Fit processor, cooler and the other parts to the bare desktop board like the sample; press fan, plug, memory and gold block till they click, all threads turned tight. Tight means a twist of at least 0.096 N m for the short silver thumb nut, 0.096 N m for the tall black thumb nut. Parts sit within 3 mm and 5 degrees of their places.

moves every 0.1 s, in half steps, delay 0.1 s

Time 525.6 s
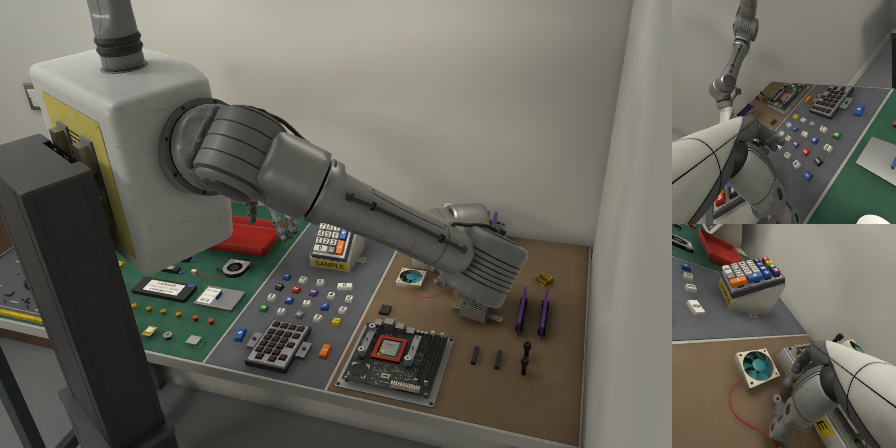C531 R541713549500600502475498597012t516531622i518571624m507547580r489543571e541632443 L444684570501600500424500565104t509510633i525388635m507387635r489387631e346610614

R499518498
R499516498
R499512498t500502500i500498500
Rt501505500i501495500
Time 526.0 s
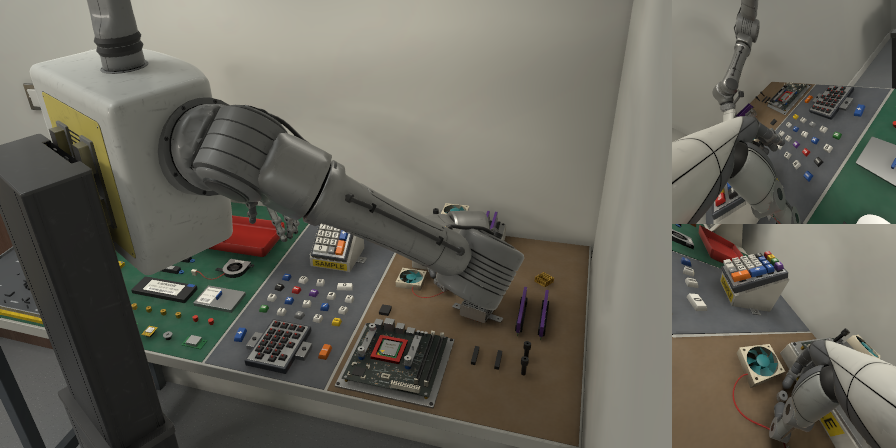C531 R541716549499600502475498597012t516531622i518571624m507547580r489543571e540633443 L444684570501600500424500565104t509510633i525388635m507387635r489387631e346610614

hold
Rt501505500i501495500
Rt501505500i500495500
Rt501505500i500495500
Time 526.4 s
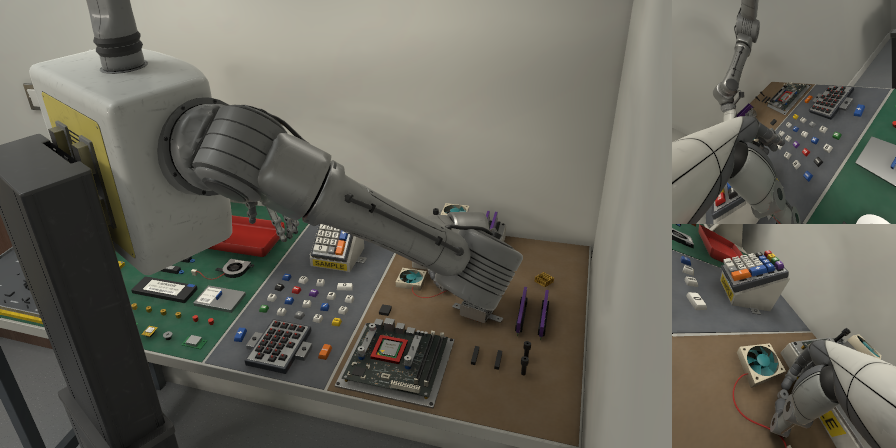C531 R541716550499600503475497597004t517537622i519567624m507547580r489543571e540633444 L444684570501600500424501565104t509510633i525388635m507387635r489387631e346610614

Rt501505500i500495500
Rt500502499i500497499
Rt500504498i501495497m500500498r500500498
Rt500506497i501492496m500500496r500500497
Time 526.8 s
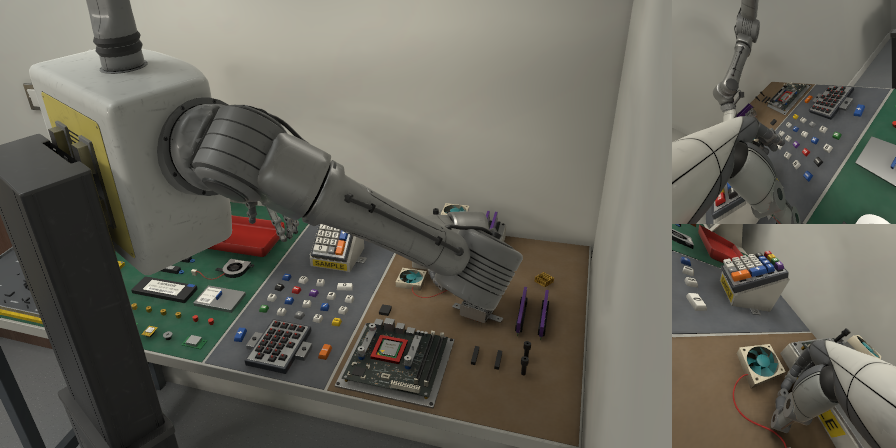C531 R541716550499600503475497597001t518539623i518565624m507547580r489543571e540633444 L443684570501600500424501565104t509510633i525388635m507387635r489387631e346610614

R499500496499498498500t500506498i501493497r500500497
R496488491500488500500t500507498m500500497r500500497e516474508
R494474482500474500500t500506498m500500497r500500497e527454507
R492462469499446498500t500506498m500500497r500500497e536436516
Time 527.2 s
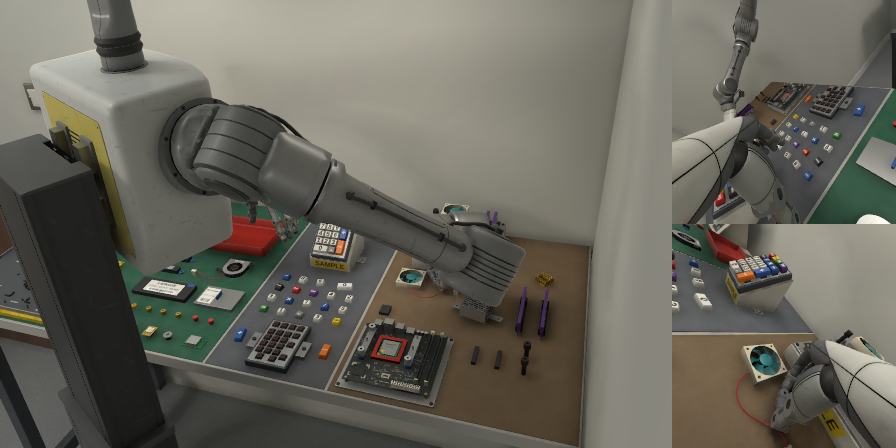C531 R540714548499600502467498594000t518540622i519564623m507547575r489543566e543629444 L444684570501600500424500565104t509510633i525388635m507387635r489387631e346609614

R485456456497420500500t500506498m500500497r500501497e532440526
R482450449498402501500t500506498m500500497r500501497
R478448446500394503500
R479456444500390503500t500506498m500500497r500501498
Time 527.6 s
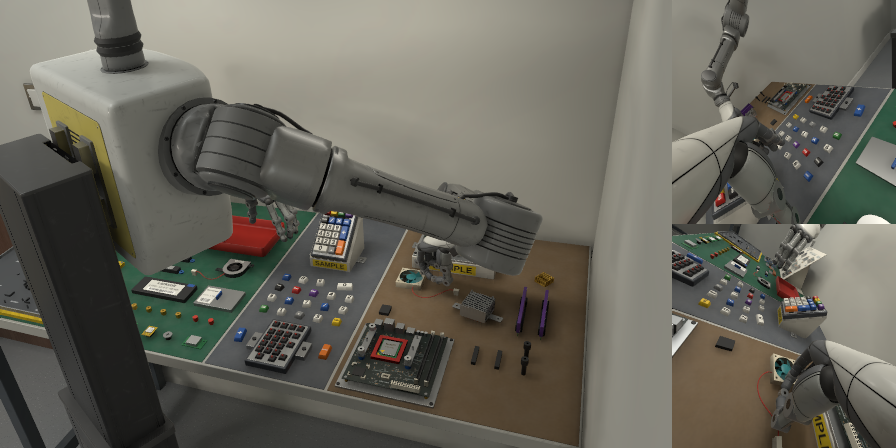C531 R538707540500600501424499565000t518540622i519564623m507547571r489544563e547620446 L444684570500600500424500565104t509510633i525388635m507387635r489387631e346610614

R479464444498390504500
R479474444497390502500e501480559
R479480444497390500500t500506498m500501499r500501499e501478559
R480486443497390500500e499482553
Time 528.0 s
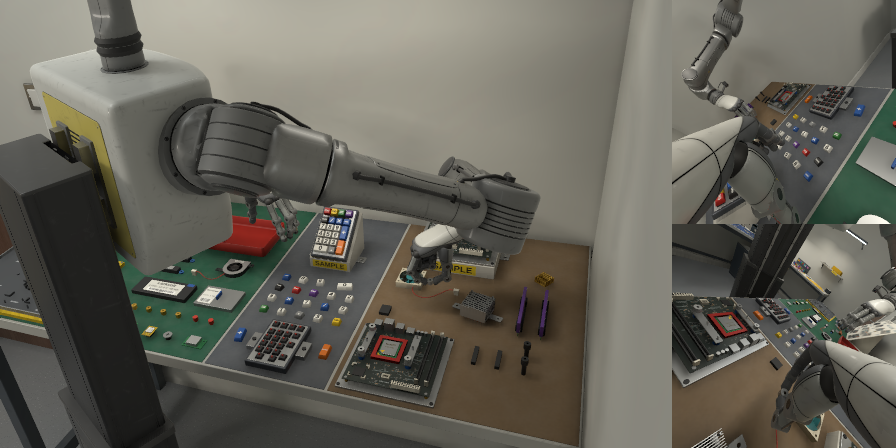C531 R534701528499600501400499494000t518540622i519564623m507547569r489545561e548616454 L444684570500600500424500565104t509510633i525388635m507387635r489387631e346610614

R480492443496390501500e496488545
R482498441497390500500e497490537
R480500443497390500500
R480502443497392500500
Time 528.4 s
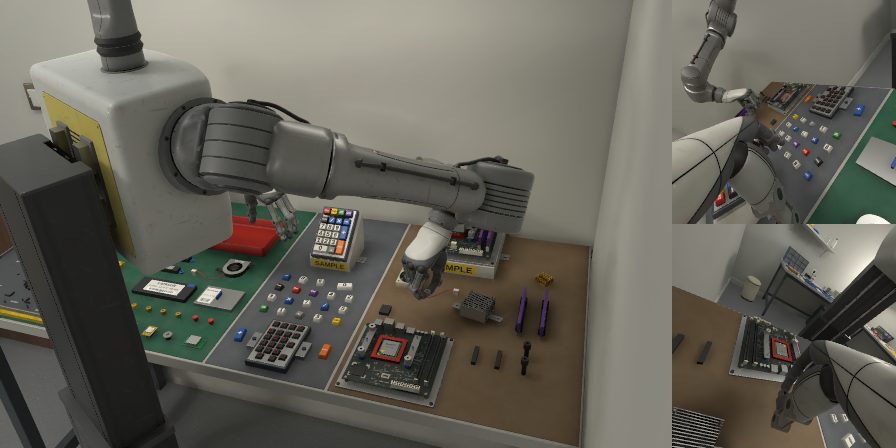C531 R530700517499600500432499426000t518540622i519564623m507548568r489546561e548613461 L444684570500600500424500565104t509510633i525388635m507387635r489387631e346610614

R479504441497392500500
R479506441499392498500e504482509
R480508443499390498500e509464516
R480510443499392498500e509462516
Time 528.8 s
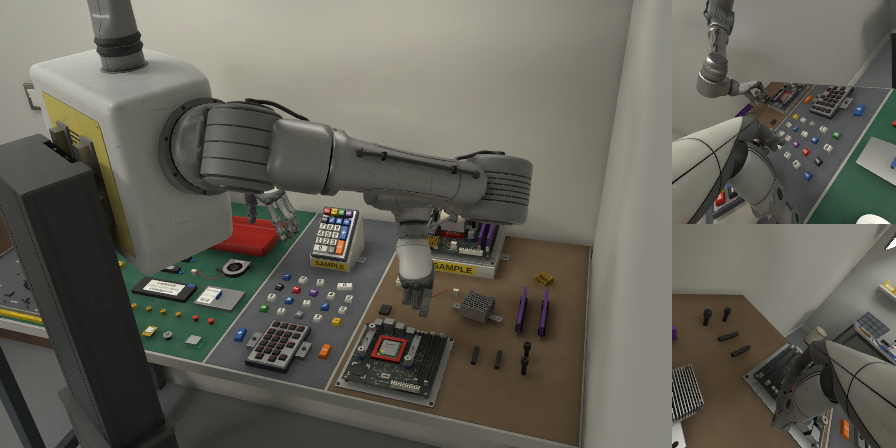C531 R526702504501600499512499401000t518540622i519564623m507548568r489546561e549608462 L444684570501600500424500565104t509510633i525388635m507387635r489387631e346610614

R480512445499398498500e507462520
R483510453500418500500e505472511
R489506464498438501500e503488500
R495506479498466501500e500500497
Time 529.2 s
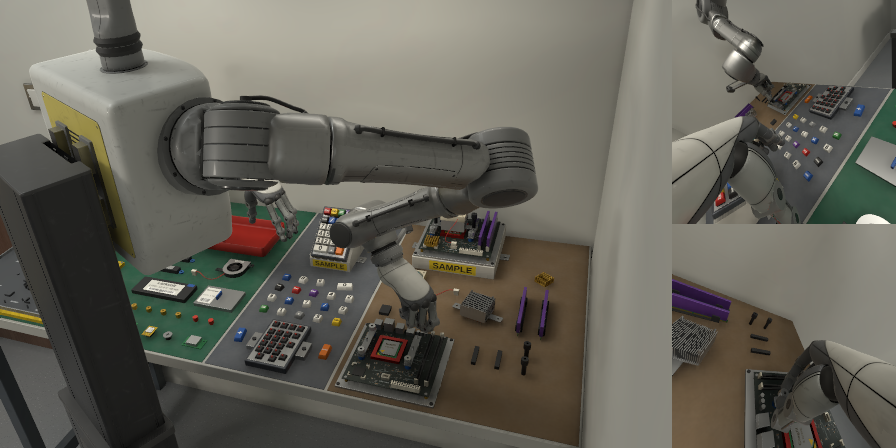C531 R523704496501600499563498422000t518540622i519564623m507548568r489546561e551603464 L443684570501600500424501565104t509510633i525388635m507387635r489387631e346610614

R499508491
R499508498
R499504498
hold
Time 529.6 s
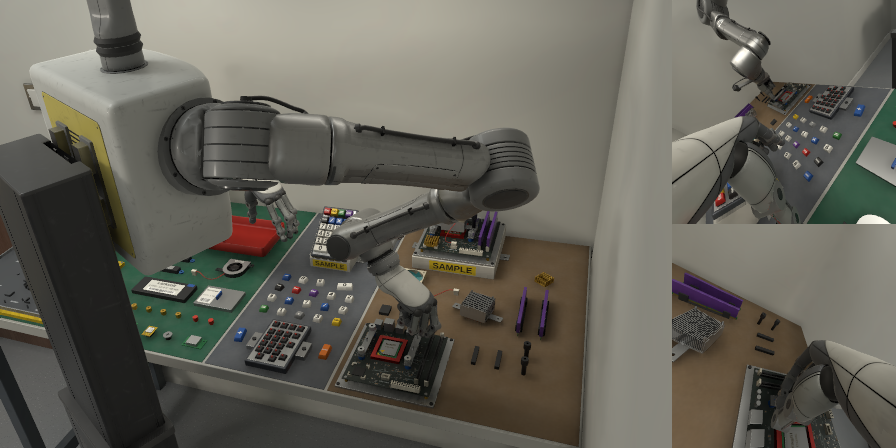C531 R523706494501600498570498429000t518540622i519564623m507548568r489546561e550604464 L444684570501600500424500565104t509510633i525388635m507387635r489387631e346610614

hold
Rt500507498m500501499
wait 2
R497502500499500496500
R496506501498500494500
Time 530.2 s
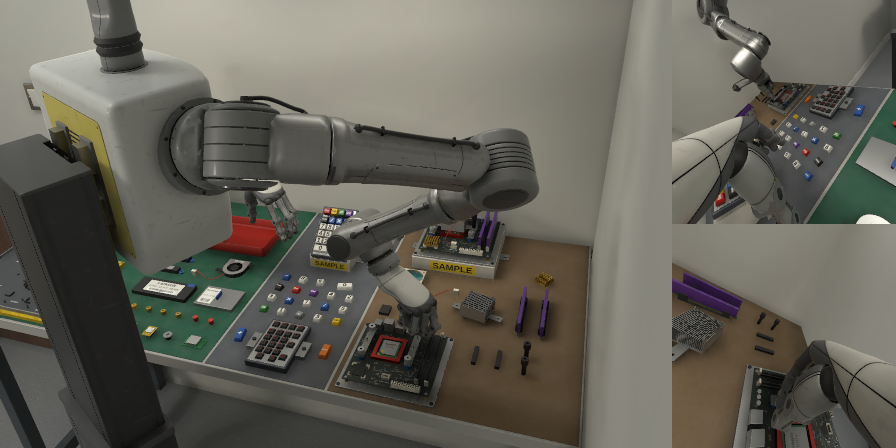C531 R523706494501600498570498429000t518540622i519564623m507549567r489546561e550604464 L444684570501600500424500565104t509510633i525388635m507387635r489387631e346610614

R496510501t500506498
R497512500t500506498
R499510498t500506498
Rt500506498
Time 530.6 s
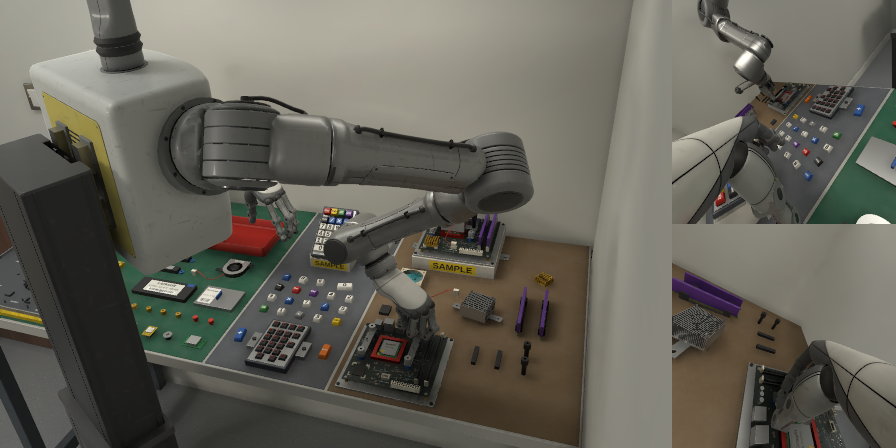C531 R522708494504600497570495429000t518540622i519564623m507549567r489546561e549606466 L444684570501600500424501565104t509510633i525388635m507387635r489387631e346610614

Rt500506498
Rt500506498
Rt500506498
Rt500506498
R500500497500508500500t500508497i501492497m500500501
R502500499500548500500t500512495i502489495
R500500500500592500500t500512495i502488495
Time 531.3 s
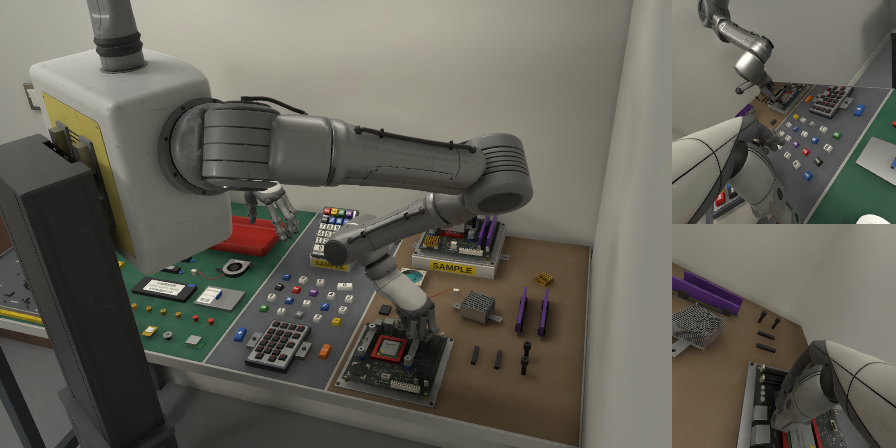C531 R522708494504600497569495427000t518540622i519564623m507549568r489546561e549607466 L444684570501600500424501565104t509510633i525388635m507387635r489387631e346610614

R501500502501618502500t500513495
R503498500501624502500t500512495r500501500
R502498499501626502500t500512496m500500499
R503498498500626500500t500512496
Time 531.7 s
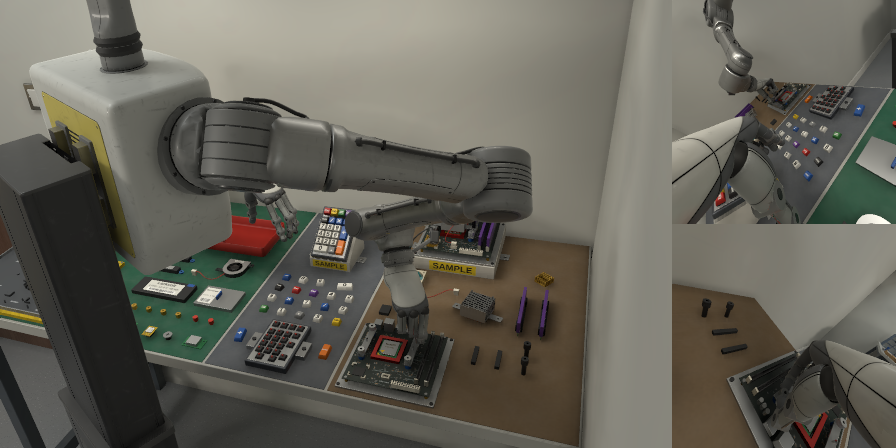C531 R522708495501600496492496400000t518541622i519564624m507549568r489547560e550610458 L444684570501600500424501565104t509510633i525388635m507387635r489387631e346610614

R503498498501624502500t500512496
R503500498501624502500t500512495e507500418
R502500496503624500500t500512495
R504498495503626500500t500512495
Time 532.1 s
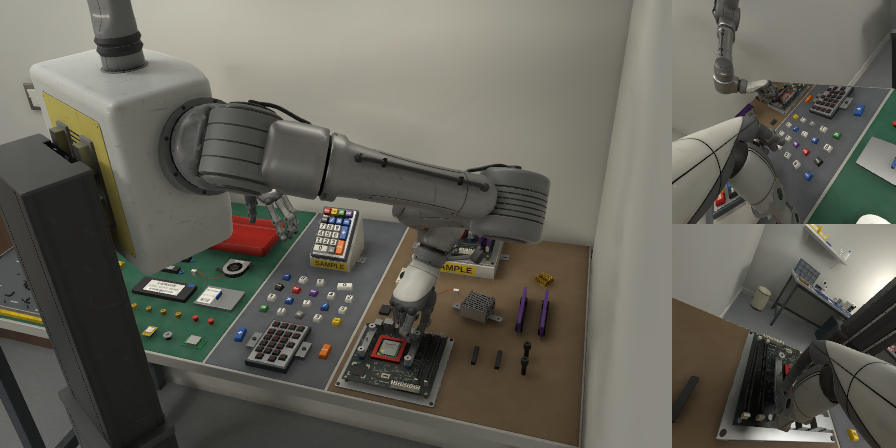C531 R523708495498600497425496434000t518540622i519564624m507549567r489547561e551610446 L444684570501600500424501565104t509510633i525388635m507387635r489387631e346610614

R502498493503626500500t500512495e495490388
R502498493503626500500t500512495
R501498494503624500500t500512495
R502500493502622499500t500512495e480478398
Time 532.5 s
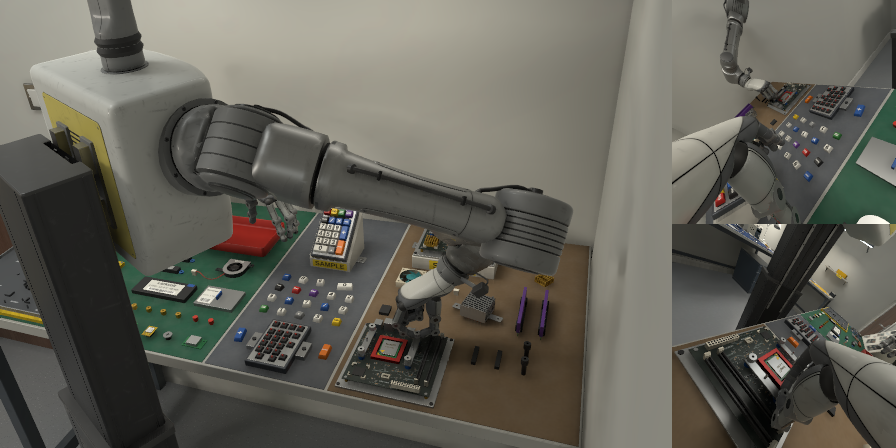C531 R523708495498600499401498515000t518540622i519564624m507549567r489547561e551608424 L444684570501600500424501565104t509510633i525388635m507387635r489387631e346610614

R501500492502610499500t500512495
R498498494503594500500t500511496e459520409
R496500495506584501500t500511496
R495500496504586499500t500511496e402602389
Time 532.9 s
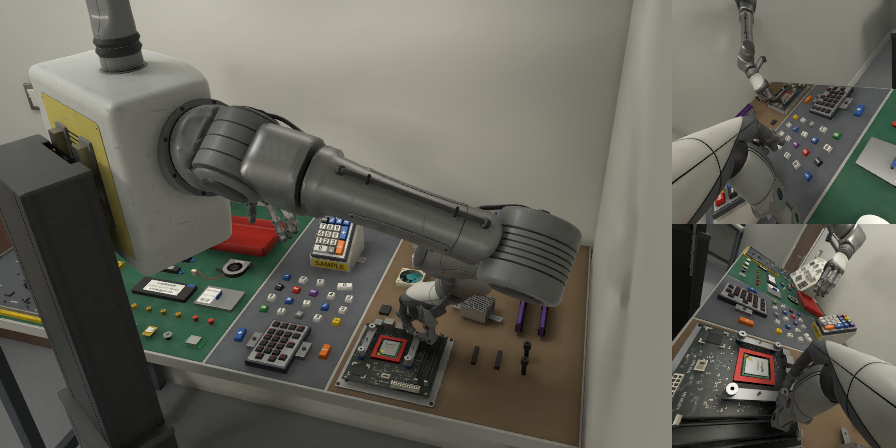C531 R524708494498600500439499579000t518541622i519564624m507549567r489547561e545607405 L443684570501600500424501565104t509510633i525388635m507387635r489387631e346610614

R493498498503590498500t500511495
R493498498503598498500t500512495
R494498499503610498500t500512495
R496500498500620497500t500513495
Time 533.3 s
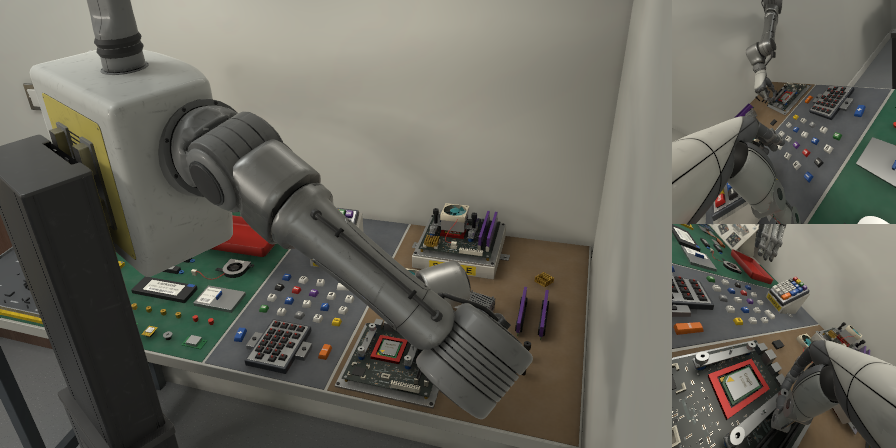C531 R523708494499600502496498600000t518540622i519563624m507549567r489547561e523629386 L444684569500600500424500565104t509510633i525388635m507387635r489387631e346610614

R495498496499626496500t500513495
R496498498499628496500t500513495
R496500498499628496500t500513495
R496500498498626497500t500512495e339594649
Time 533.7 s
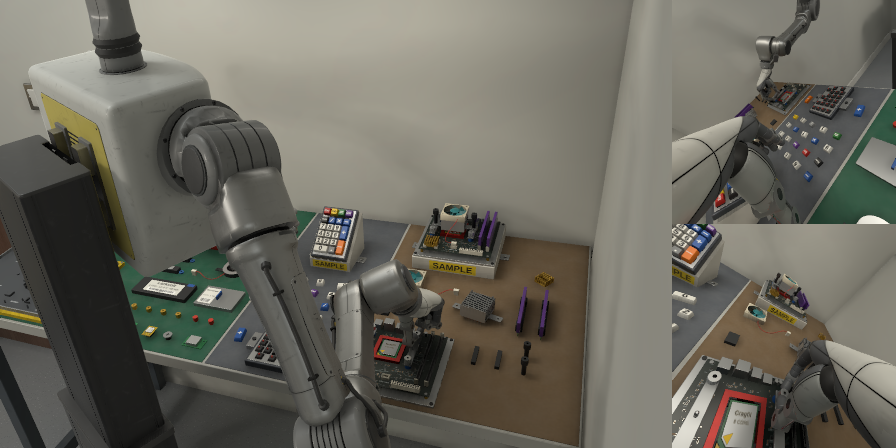C531 R523708494501600502573498569000t518540622i519564624m507549567r489547561e482661390 L444684569500600500424500565104t509510633i525388635m507387635r489387631e346610614

R496500501497626500500t500512495e394564656
R496500501497624500500t500512495e461540644
R498498501497620500500t500512495e485526642
R498498501497602500500t500507498i501493497
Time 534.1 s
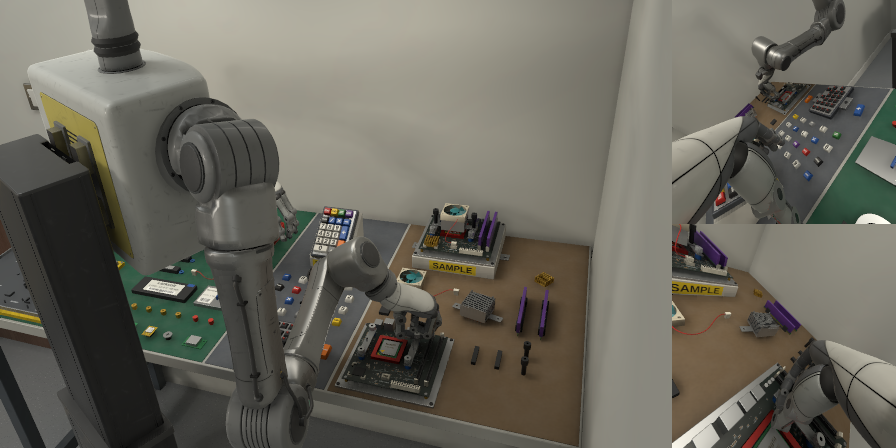C531 R522709494501600501599499488000t518540622i519564624m507549567r489547561e460675418 L443684570501600500424501565104t509510633i525388635m507387635r489387631e346610614

R497498500497564500500t500502500i500499500
R499498498497510500500t500501500i500501500
R504496495499446498500t500499500e533494426
R505496494499398498500i500500499
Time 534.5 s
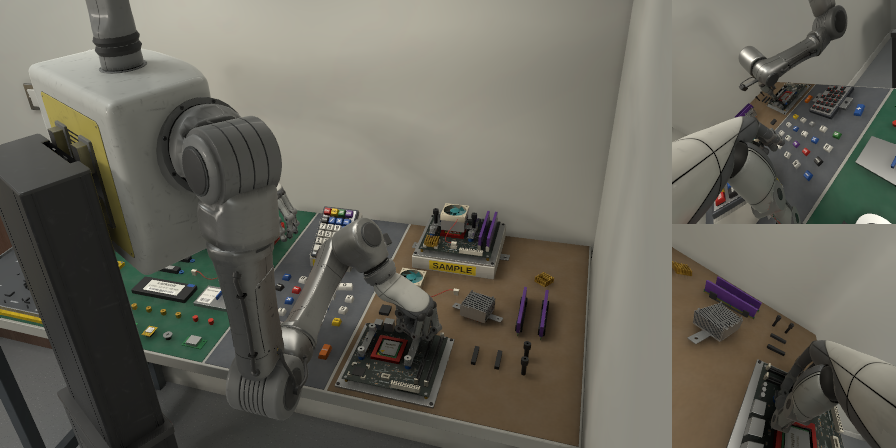C531 R522708495502600499586498450002t518539622i518566624m507549567r489547561e458677429 L443684570501600500424501565104t509510633i525388635m507387635r489387631e346610614

R504496492500378500500t500499499i500501499e584462337
R504498495501376502500t500499499i500503500e603442339
R502498496501374502500t500499499i500502501
R500498500501374502500e642396369
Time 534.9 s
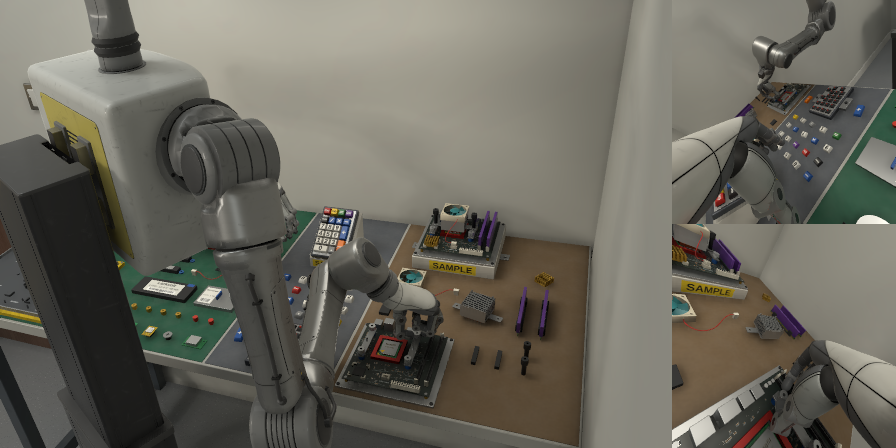C531 R523708494503600499598498519006t517536622i518566623m507549567r489547561e472671405 L443684569501600500424501565104t509510633i525388635m507387635r489387631e346610614

R498496501503374500500
R500498500502376503500m500500501
R498496501502376503500
R500496500502380503500
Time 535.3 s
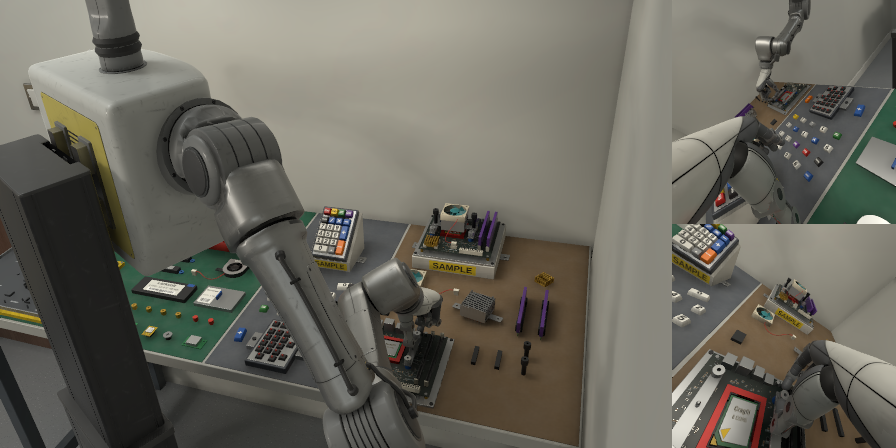C531 R523708495503600500547499588007t517535622i518567624m507549567r489547561e502648385 L444684570501600500424500565104t509510633i525388635m507387635r489387631e346610614

R503496498502394503500
R505496496501406504500e629370569
R503496498501412504500t500501500e610386590
R499494498500412503500t500500501m500499503r500498503
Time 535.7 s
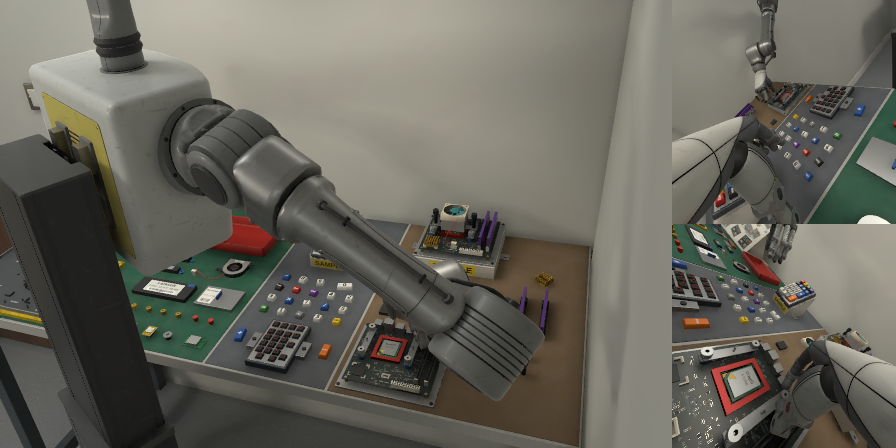C531 R523709495501600501473499596007t517535622i518567624m507549568r489547561e533619392 L444684570500600500424500565104t509510633i525388635m507387635r489387631e346610614

R502494499498412501500m500499506r500499506e577420612
R498494501498402501500t500499500m500500506r500499506
R492494503498386504500i500499499m500500506r500499505
R492494503498376504500m500499505r500498504
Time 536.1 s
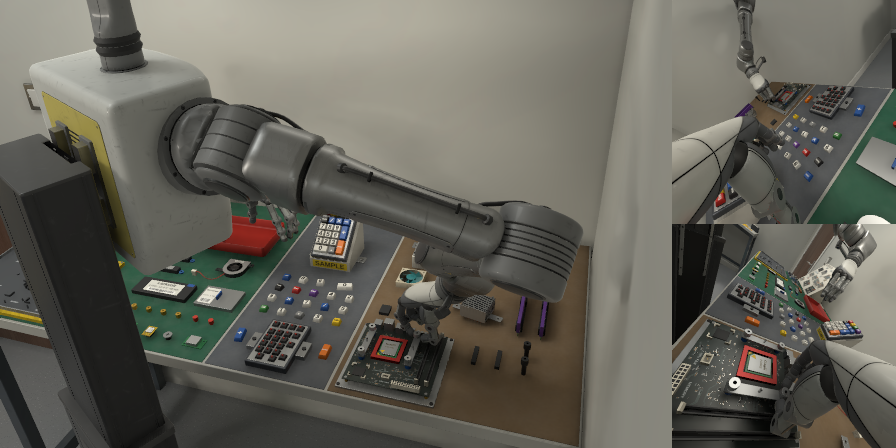C531 R524709494501600502422499562007t517535622i518568624m507548574r489545566e548604411 L444684570500600500424500565104t509510633i525388635m507387635r489387631e346609614

R495494504497374502500m500500502e517522619
R496496501497374500500m500500502r500499502
R496496501497374500500m500500502e507510619
R496496501497376500500r500500501
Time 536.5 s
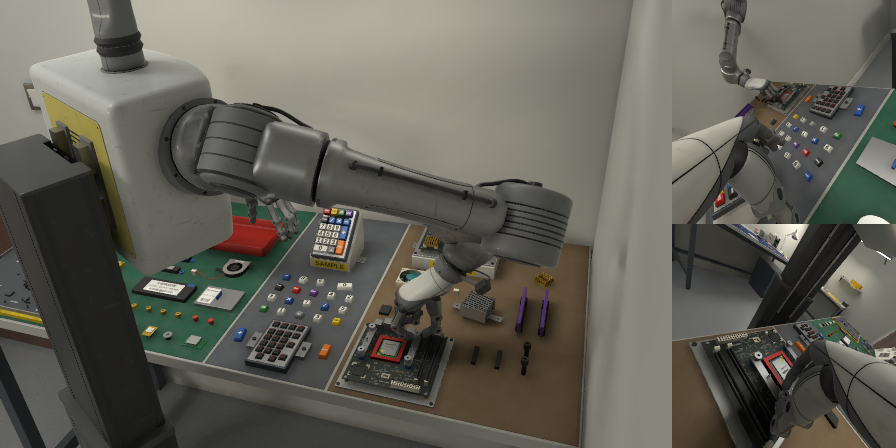C531 R523708494499600501402499481006t517535622i518567624m507547578r489543570e552608432 L444684570500600500424500565104t509510633i525388635m507387635r489387631e346610614

R496496501496376498500
R496498498496374498500m500500501e492500595
R498498497498374497500
R499498498499374498500e493480582
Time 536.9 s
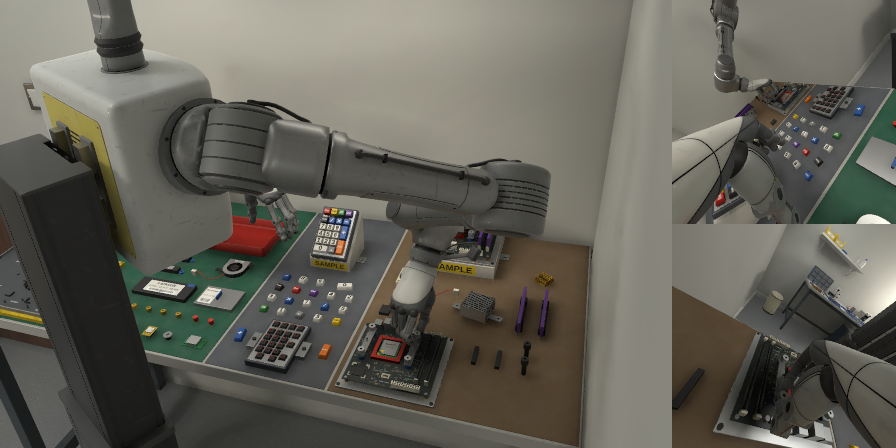C531 R523708494499600499452499413006t517535622i518567624m507547580r489543571e551608451 L444684570500600500424500565104t509510633i525388635m507387635r489387631e346610614

R498498497499374498500
R499498498499374498500i500496500
R498498497499378498500i500495500
R500498497500410497500
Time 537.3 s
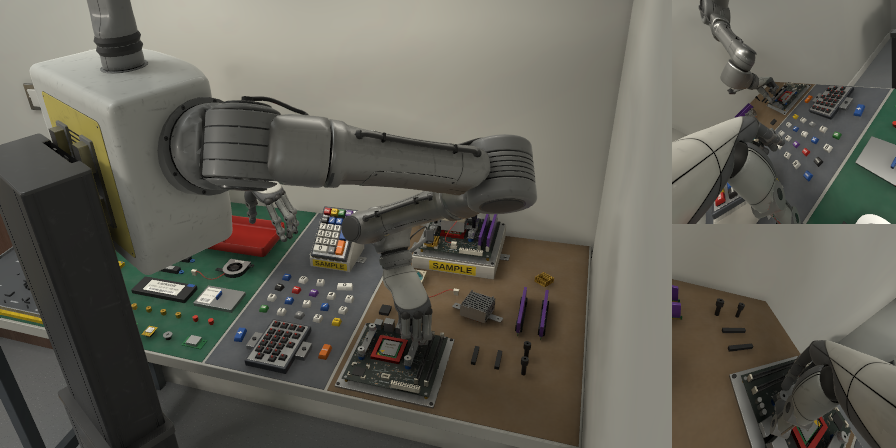C531 R523708494500600498536498407006t517535622i518566624m507547580r489543571e550605464 L444684570500600500424500565104t509510633i525388635m507387635r489387631e346610614

R499498498500456497500i501495500
Ri501495500
Rt500503499i500497498
Rt500507498i501493496m500500497r500500497
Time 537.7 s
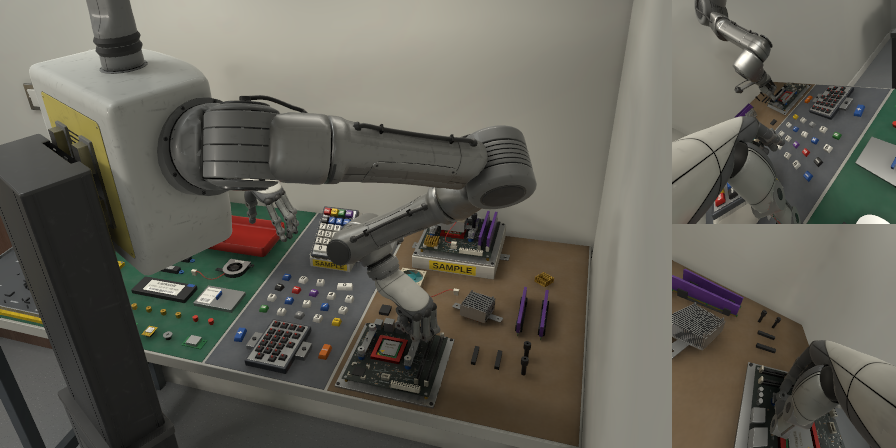C531 R523708494502600498570497429004t517535622i519562625m507547580r489543571e550604466 L444684570501600500424500565104t509510633i525388635m507387635r489387631e346610614

R497500500500534500500t501512496i502489493
R498498501500582500500t501513496i503487493m500500496r500500497
R498498501501614502500t501513496i503486493m500500497r500500497
R498498501501624502500t501512496m500500497r500500497
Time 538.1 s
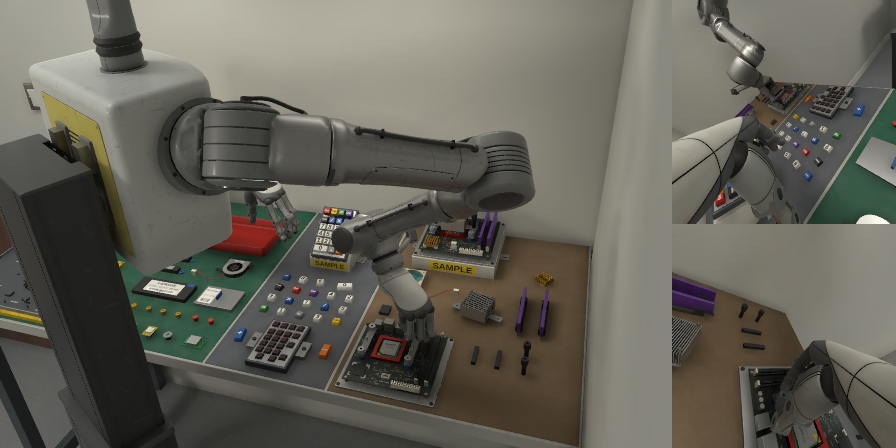C531 R523708494502600498541498409000t518538621i520561623m507547576r489543568e550605465 L444684570501600500424501565104t509510633i525388635m507387635r489387631e346610614

R500498500500626500500t501512496m500500497r500500497
R501498502500624500500t501512496m500500497r500501497
R503498500501624502500t501512495m500500497r500501497e509502434
R503498500501626502500t501512495m500500497r500501497
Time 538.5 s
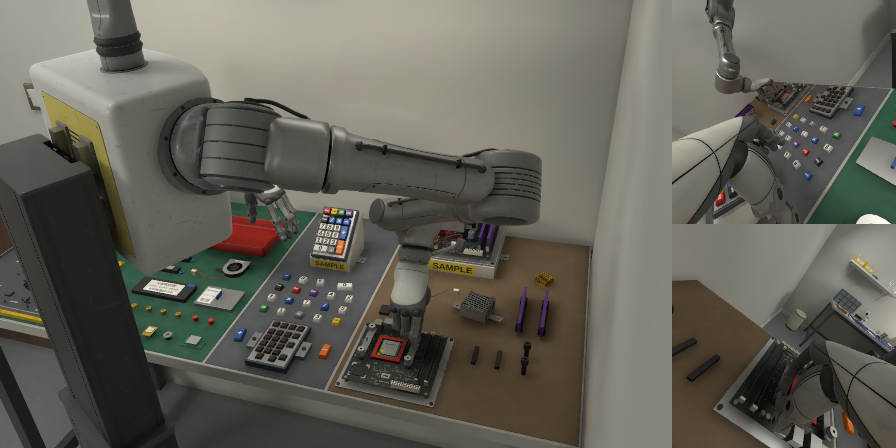C531 R522708494500600498457498410000t518538621i521561623m507547572r489544563e551607456 L444684570501600500424501565104t509510633i525388635m507387635r489387631e346610614

R502498499501626502500t501512495m500500497r500501498e507494411
R503498498501626502500t501512496m500501497
R503498498503624500500t501512496r500502499
R505498496503624500500e492488390
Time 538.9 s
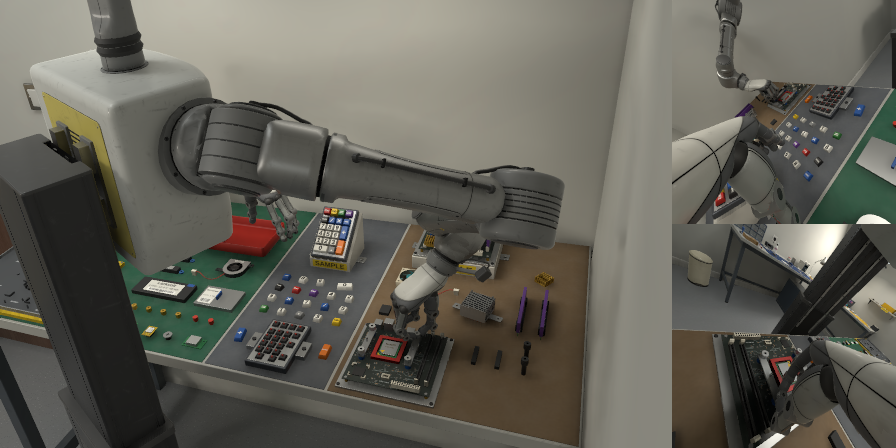C531 R523708495499600499403499476000t518538621i521561623m507548568r489545561e552607439 L444684570501600500424501565104t509510633i525388635m507387635r489387631e346610614

R504498495503624500500
R504498495503622500500
R504500495503612500500
R502498493503598500500e467510408
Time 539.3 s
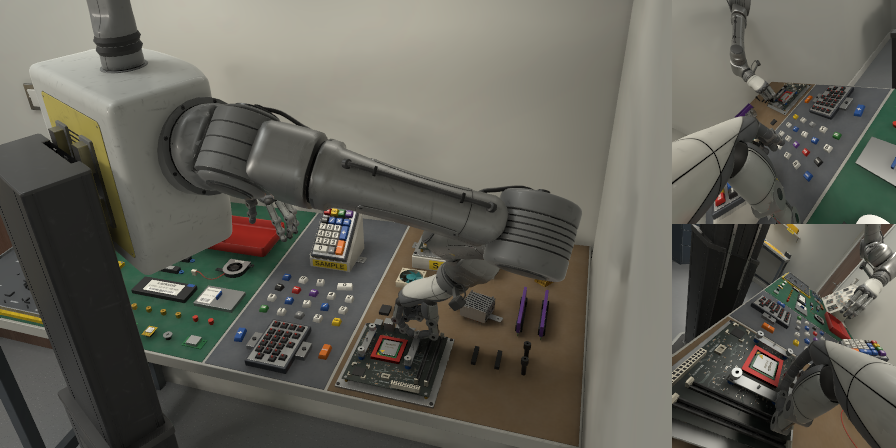C531 R523708495499600500423500564000t518538621i521561624m507548568r489547560e549603414 L444684570501600500424501565104t509510633i525388635m507387635r489387631e346609614

R498498494503588500500
R496498495504584499500e416590388
R496498495504586499500
R496498495504590499500
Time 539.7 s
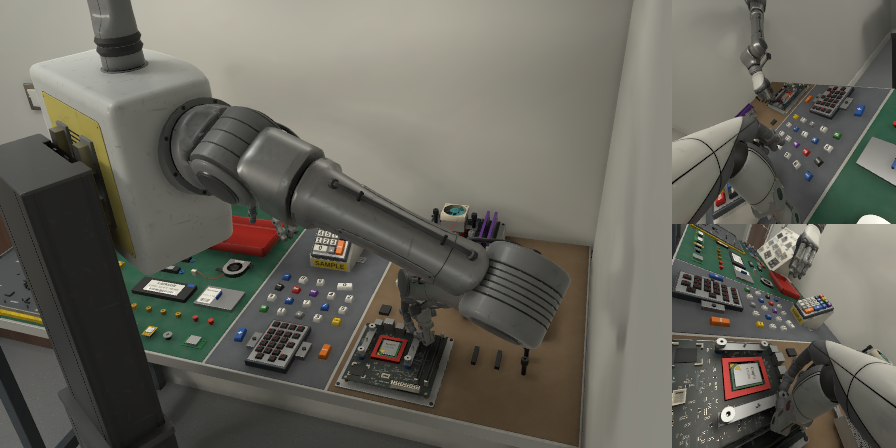C531 R523708495499600500465499594001t518538622i521561623m507548568r489547560e540612399 L444684570500600500424501565104t509510633i525388635m507387635r489387631e346609614

R495498496503602498500
R498498497502616496500
R498498494502624496500
R496498495502628496500
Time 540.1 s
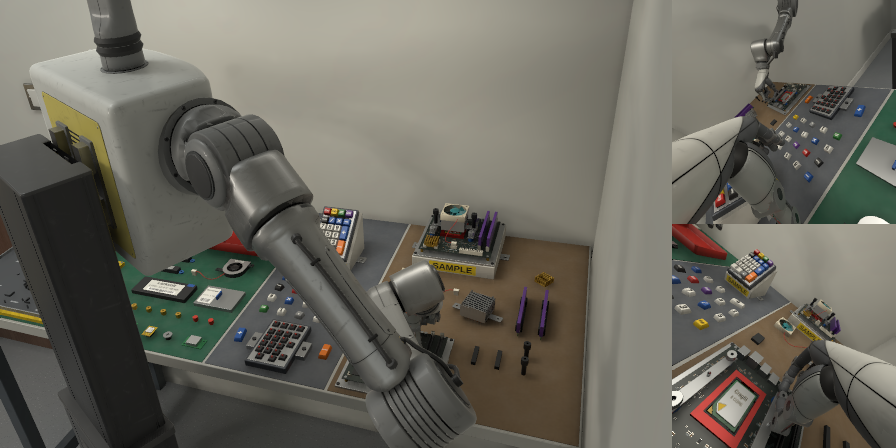C531 R524708494500600502546499589001t518537622i521561623m507548568r489547560e501648384 L444684569500600500424500565104t509510633i525388635m507387635r489387631e346609614

R496498495500628497500
R496498495498628497500e337614626
R496500498498626497500
R494500499498626497500e402562658
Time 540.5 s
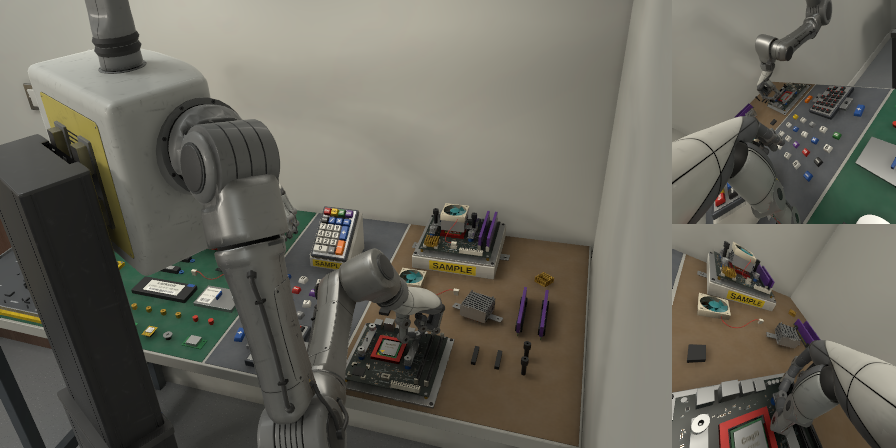C531 R524708494501600501595498531001t518538622i521561624m507548568r489547560e474668399 L444684570501600500424500565104t509510633i525388635m507387635r489387631e346610614

R494498499499622498500t503513495i500488494e430540659
R497498500497616500500t502511496i500490495
R496498501497584500500t501505499i501496498
R497498500497540500500t500501500i501500500
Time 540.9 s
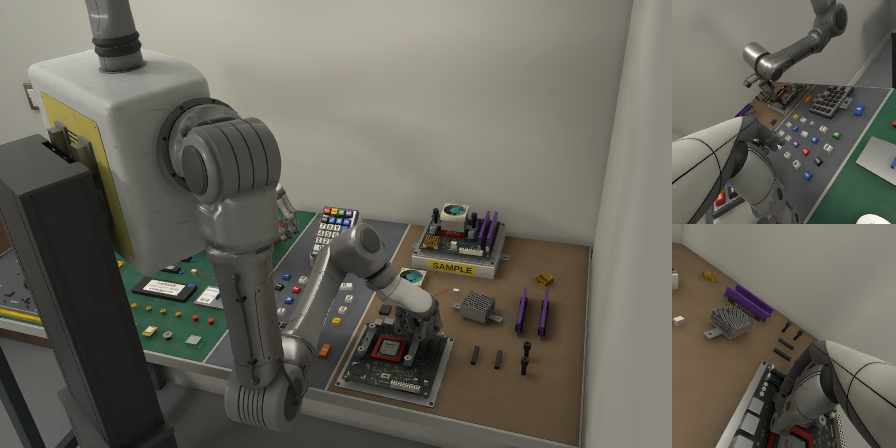C531 R523708494502600500585498447001t518537622i520561624m507548568r489547560e455677435 L444684570501600500424501565104t509510633i525388635m507387635r489387631e346610614

R500498497499476498500t500499500i501500500e518500467
R502498496500418500500
R501500494500384500500t500499499i501500499e567476345
R499498496500376500500t500498500i501501499
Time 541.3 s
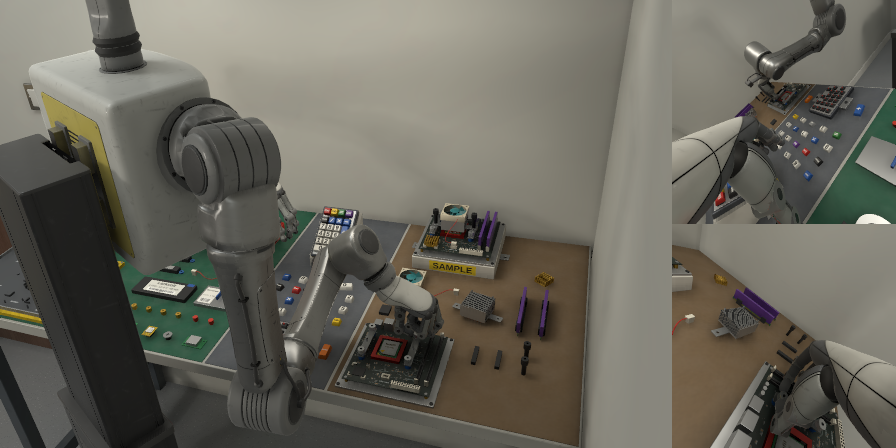C531 R523708494502600499597498476004t517535622i521563624m507548568r489547560e458677427 L443684570501600500424501565104t509510633i525388635m507387635r489387631e346610614

R500500497500376500500i501502499e612434342
R500498500501374502500t500499500
R500498500502374503500t500501500
R500498500502374503500i499502500m500499503r500499503e672366407
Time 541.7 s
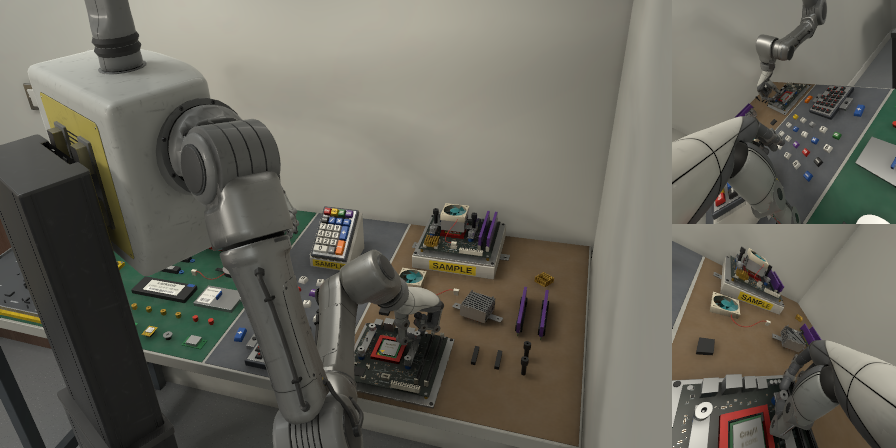C531 R523708494503600500573498568006t517534622i522565623m507548568r489547560e487660390 L444684570501600500424501565104t509510633i525388635m507387635r489387631e346610614

R498496501502374503500i498502500m500499506r500499505
R500496500502376503500m500500506r500499506
R500498497502388503500i498501501m500500507r500499505
R505496496502404503500r500498504e648356558
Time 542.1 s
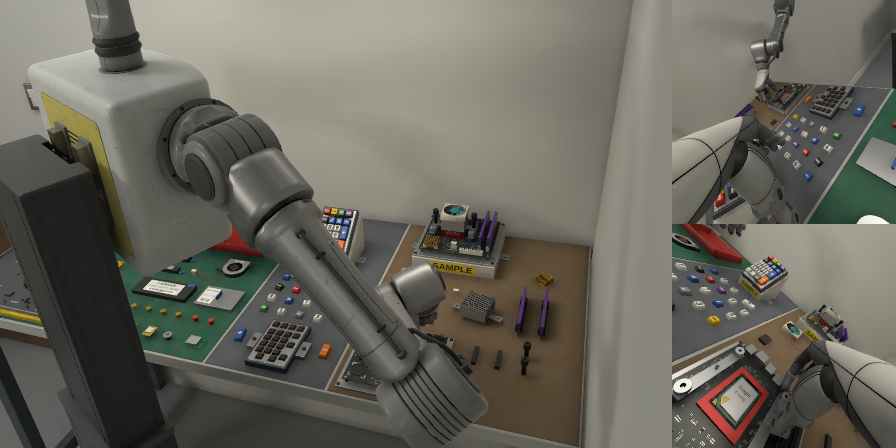C531 R523709495502600501506499600006t517535622i520566623m507547574r489546566e515637385 L444684569500600500424500565104t509510633i525388635m507387635r489387631e346610614

R503496498501412504500e626372581
R502494499501414504500
R500494500500416503500t500500501m500500501r500500501
R503496498498414501500m500500502r500500502e566432611
